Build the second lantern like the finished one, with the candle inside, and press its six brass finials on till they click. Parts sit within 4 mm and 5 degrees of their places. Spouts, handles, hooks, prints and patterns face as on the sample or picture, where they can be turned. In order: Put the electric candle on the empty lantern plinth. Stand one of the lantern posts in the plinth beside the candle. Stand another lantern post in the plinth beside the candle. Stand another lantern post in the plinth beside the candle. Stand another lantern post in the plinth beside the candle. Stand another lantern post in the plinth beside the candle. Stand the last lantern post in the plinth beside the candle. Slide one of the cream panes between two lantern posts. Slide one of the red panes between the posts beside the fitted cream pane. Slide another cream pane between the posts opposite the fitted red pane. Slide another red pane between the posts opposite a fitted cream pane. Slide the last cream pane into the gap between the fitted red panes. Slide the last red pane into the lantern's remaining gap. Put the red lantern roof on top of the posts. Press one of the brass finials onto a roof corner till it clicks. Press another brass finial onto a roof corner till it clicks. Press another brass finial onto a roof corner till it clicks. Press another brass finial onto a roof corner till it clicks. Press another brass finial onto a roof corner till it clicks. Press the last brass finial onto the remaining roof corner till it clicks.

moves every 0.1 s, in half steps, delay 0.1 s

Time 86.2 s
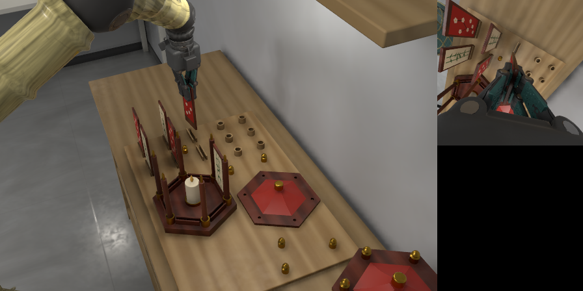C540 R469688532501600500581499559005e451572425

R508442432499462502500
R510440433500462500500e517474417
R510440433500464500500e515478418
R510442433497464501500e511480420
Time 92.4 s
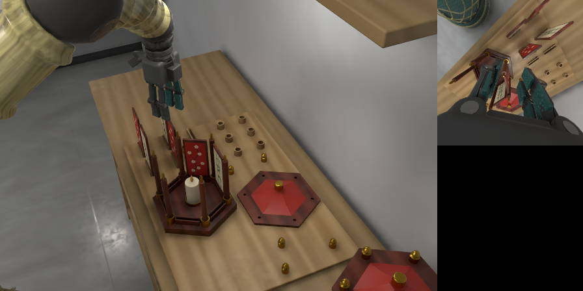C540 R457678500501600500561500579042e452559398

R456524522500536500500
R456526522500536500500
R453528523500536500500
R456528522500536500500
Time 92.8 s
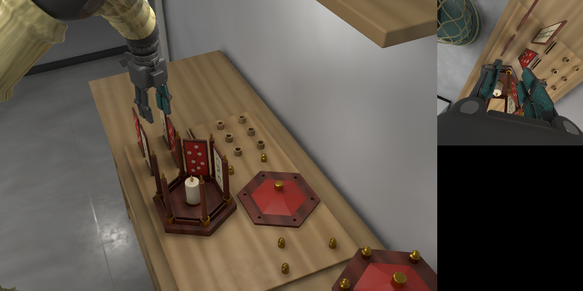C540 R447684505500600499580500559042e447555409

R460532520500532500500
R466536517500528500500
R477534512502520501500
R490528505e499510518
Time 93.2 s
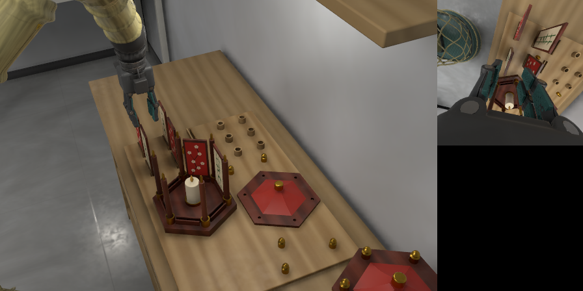C540 R439691509500600499592500539042e441555419

R497518501e505510508
Re502504504
hold
hold
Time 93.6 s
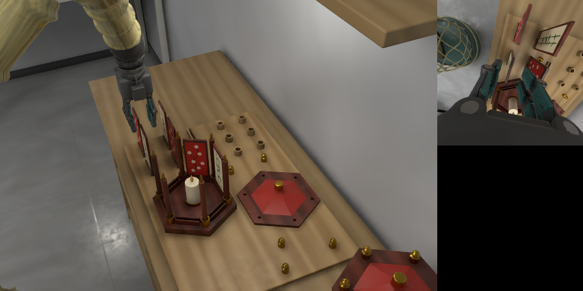C540 R438695509500600500593500538042e442556420

hold
hold
hold
R498510499499500497480
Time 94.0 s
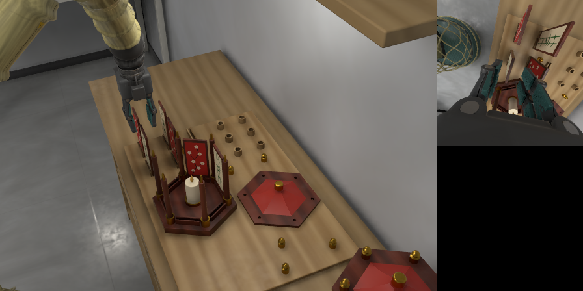C540 R438695509500600500593500538042e442556420

R498520499
R497536501e507518516
R500548500
R501552498
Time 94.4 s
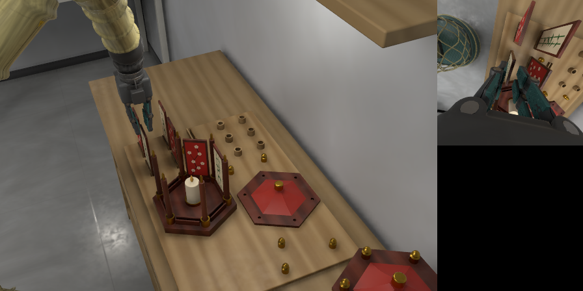C540 R438700509501600499593499538022e442559424

R500546500
R497536501
R500522500
R500512500
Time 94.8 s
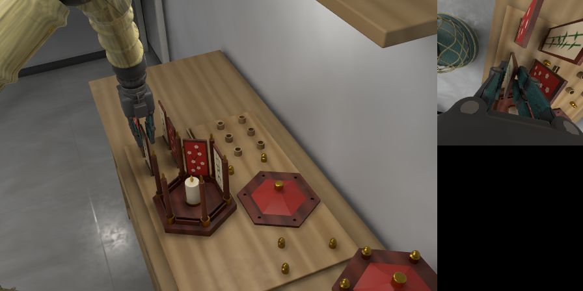C540 R438710509501600499593499538022e443563429

hold
hold
R500500500500500500478
hold
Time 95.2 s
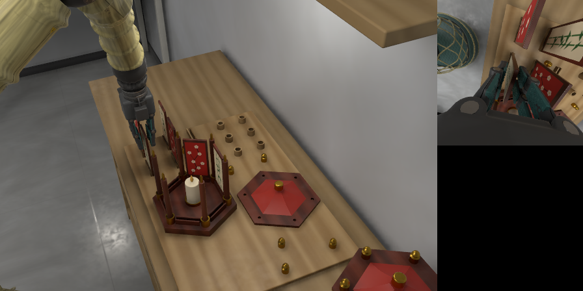C540 R438711509501600500593499538022e443563429

hold
hold
hold
hold
hold
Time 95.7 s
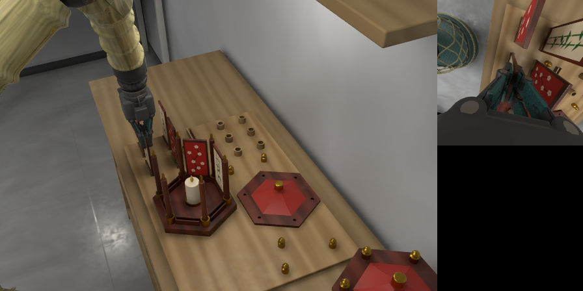C540 R438711509501600500593499538005e443563429

hold
R498498499
R498488499
R500474500
R501450498
R504428493500496500500e500468453
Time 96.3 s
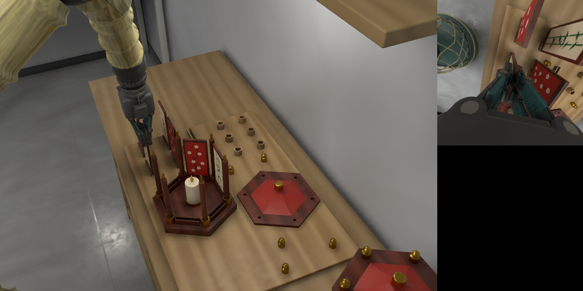C540 R438707509501600500593499538005e442560426

R511412478500488500500e507464430
R519406465499480502500e511466413
R526406453499476502500e513470401
R528410447499472502500e514476396
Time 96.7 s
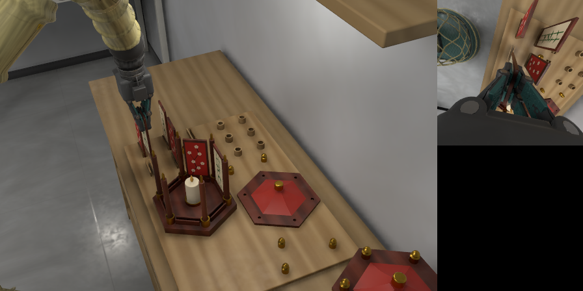C540 R441688503501600500588499547005e444552408

R530412443500470500500e512480395
R531414444498470499500e510486399
R532416443497468501500
R535420439499468502500
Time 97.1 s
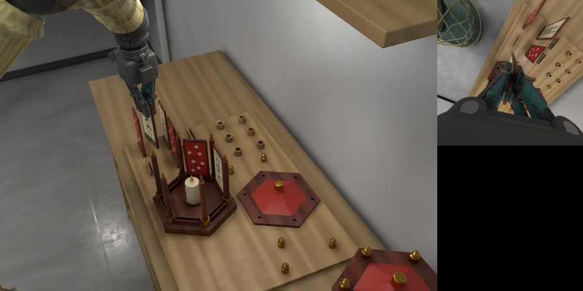C540 R448669491501600500575499566005e446549385

R536432437499466502500
R535446435498466499500
R536466433498464499500e512520414
R536484433497464501500e519530415
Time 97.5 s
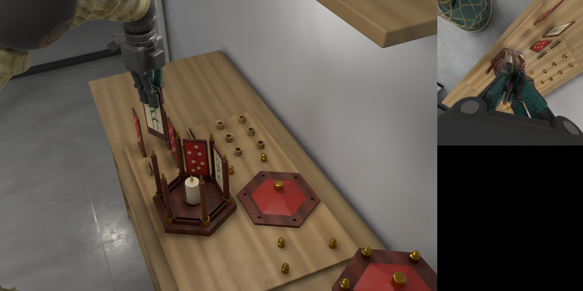C540 R456655477501600500557499583005e448551364

R539498432499464502500
R539504432500464500500
R536500433498464499500
R533498438498466499500
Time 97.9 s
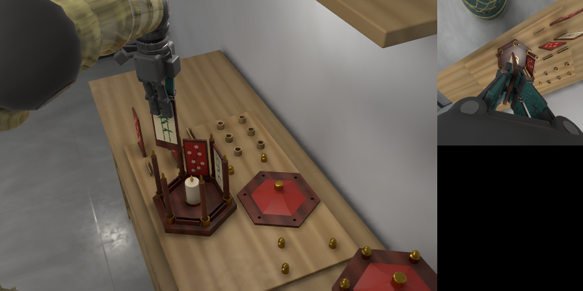C540 R464654462500600500532499595005e451558347

R526506453500474500500e509532447
R518522466499482502500e512530465
R510546483498490499500e515526490
R502570497
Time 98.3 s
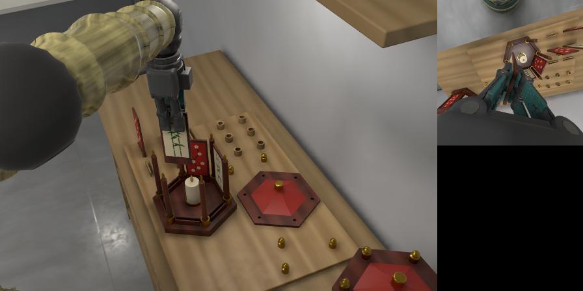C540 R470657452500600500514500599005e454565339

R497588501
R497598501500500500500e528530524
R500598500e529534525
R500596500e527532525
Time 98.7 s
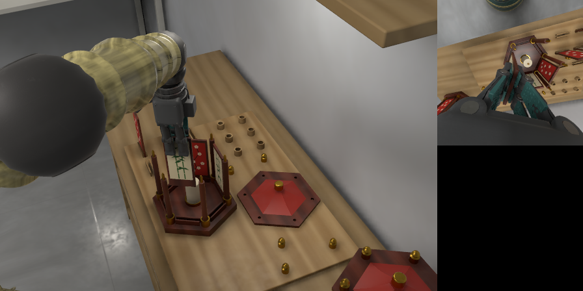C540 R470677452500600499514501599005e459570344

R497582501e523528523
R497566501e518524520
R498544499
R498528499
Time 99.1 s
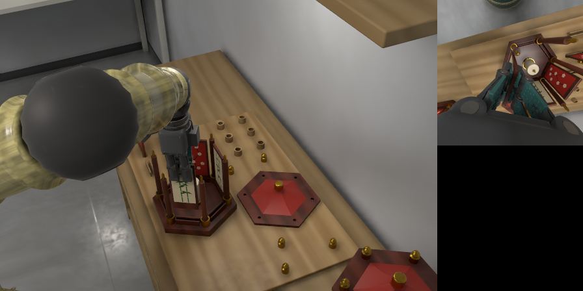C540 R470694452500600499514500599005e463576349

R499512502
hold
hold
hold
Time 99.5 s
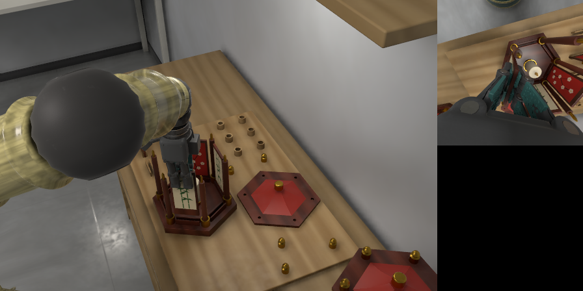C540 R470696452500600500514500599005e464576350

hold
R500502500
R500506500
R500510500
R500512500
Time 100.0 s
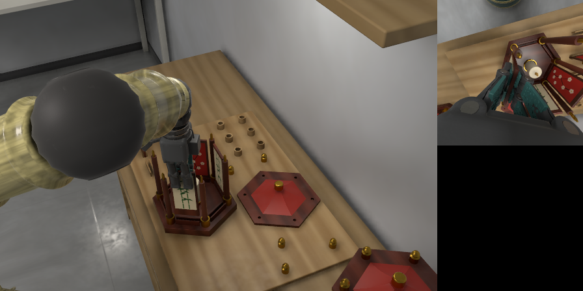C540 R470697452500600500514500599005e464576350

R497514501
R497518501
R500520500
R500520500
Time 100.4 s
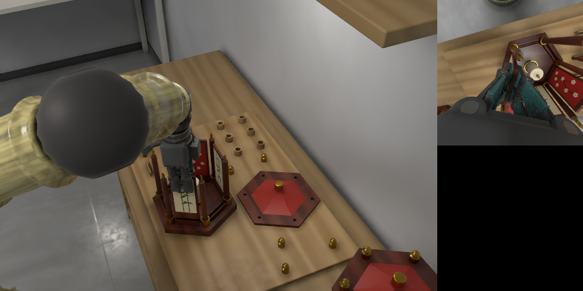C540 R470701452500600500514500599005e465578352

R500518500
R499514502e506510501
R499510502
hold
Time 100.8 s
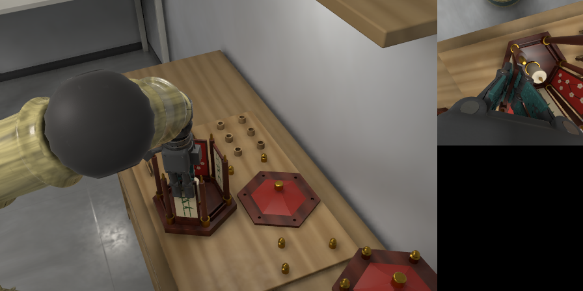C540 R470705452500600500514500599005e466579353

R500502500
hold
hold
R500502500500500500510
hold
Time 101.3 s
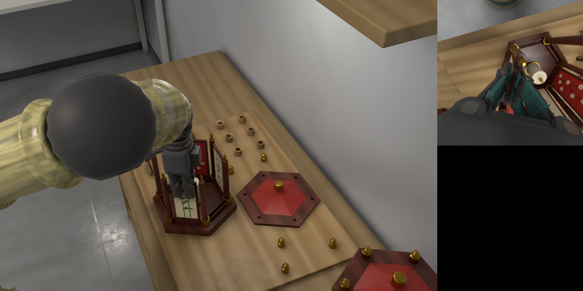C540 R470705452500600500514500599005e466579353

hold
hold
R497492501
R497482501
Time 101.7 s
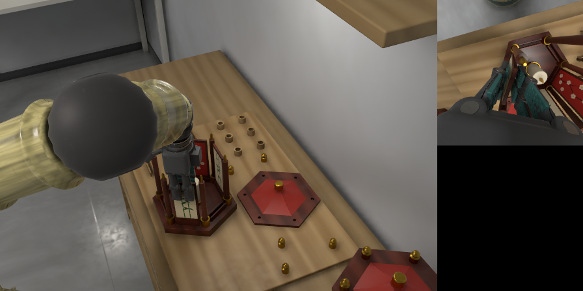C540 R470705452500600500514500599016e466579353

R500464500
R500442500
R498420503e480472471
R496406507500502500500e477470472
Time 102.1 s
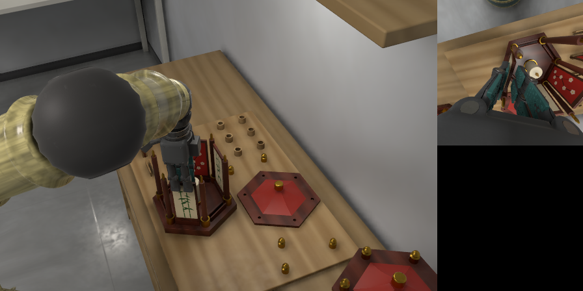C540 R470693452501600500514500599016e463575348

R491406518500508500526e476462490
R483416536500514500500e477458514
R472436558498520499500e482458545
R461458577497528501500e487458576
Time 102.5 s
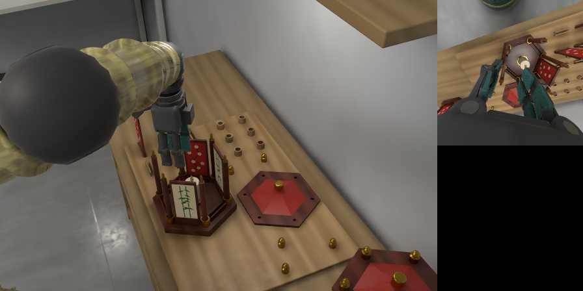C540 R466675460501600500523500597042e458566351

R456480588499534502500e490460594
R454498591500534500500e489468603
R454510591501534498500e489476608
R454518591502536501500
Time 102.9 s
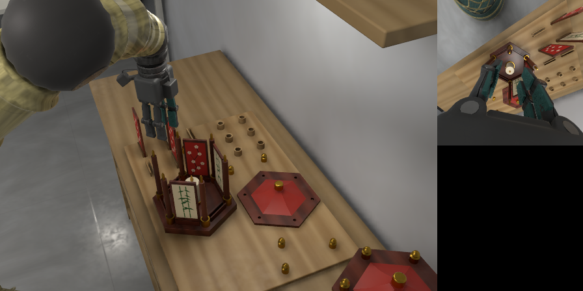C540 R456673479501600499547500588042e455559373

R453520593502536501500
R453520593500536500500
R453520593501536498500e475494607
R454520591503534499500
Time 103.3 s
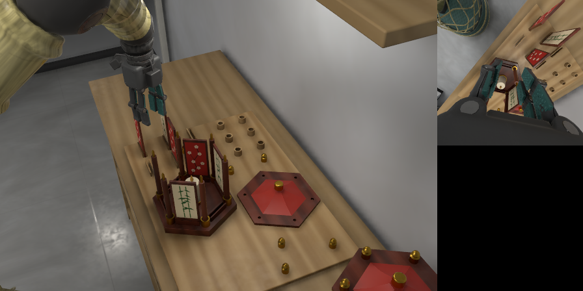C540 R445678499501600499570500572042e450556398

R457522591502534501500
R457524591502536501500
R455528590503534499500e463510599
R456534584501532498500e466516594
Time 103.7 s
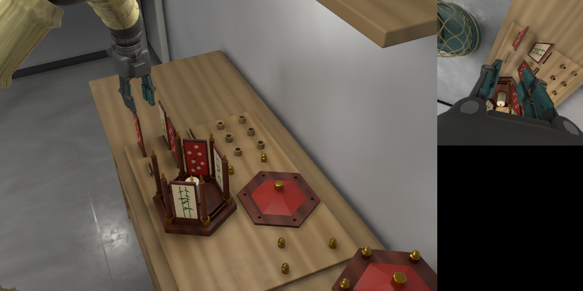C540 R436683519500600499586500551042e442557420

R466540568501526498500
R478544548503518499500
R488540523502510501500
R496530507
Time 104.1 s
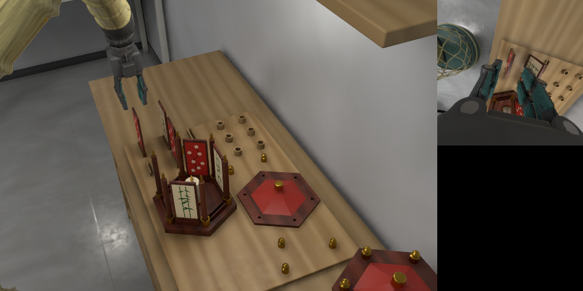C540 R430692530500600499593500538042e438561435

R500518500
hold
R500500500
hold
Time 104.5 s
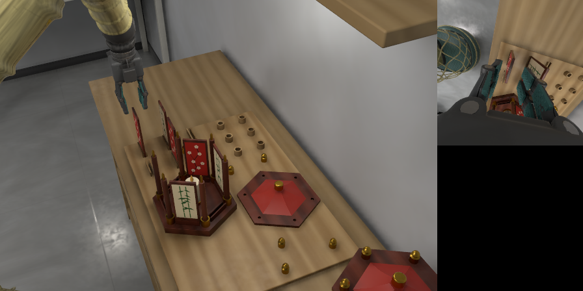C540 R430695530500600500593500538042e438562436

hold
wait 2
R498508499500500500480
R498520499
R498536499
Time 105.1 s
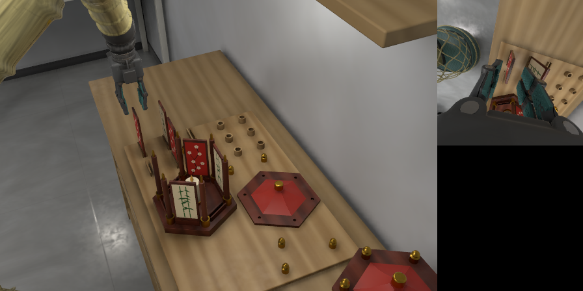C540 R430697530500600500593500538024e438563437

R500548500
R500552500e505526522
R498548499e505526519
R498534499501500498500e503518514
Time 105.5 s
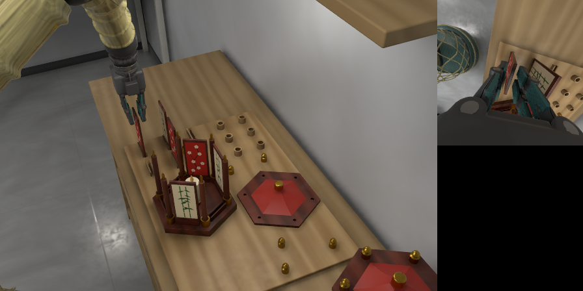C540 R430707530500600499593500538022e439569441

R500522500e501512510
R500512500
hold
hold
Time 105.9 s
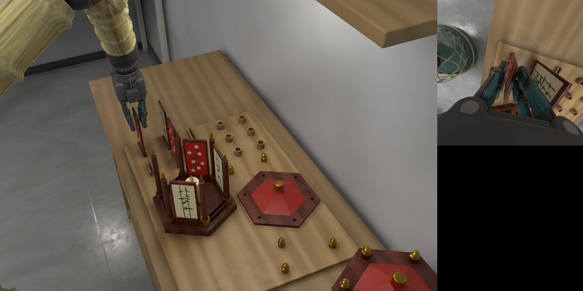C540 R430711530501600500593499538022e439570443

R500500500500500500478
hold
R500500500
hold
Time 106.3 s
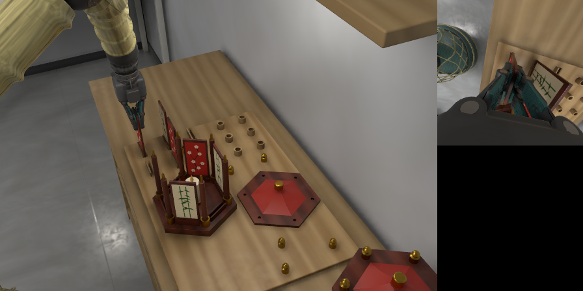C540 R430711530501600500593499538005e439570443

R498498499
R498488499
R500476500
R503454495
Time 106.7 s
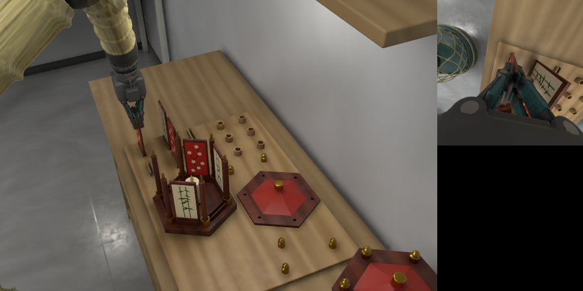C540 R430708530501600500593499538005e439569441

R504438486
R512424468
R517420449e510454426
R520418440
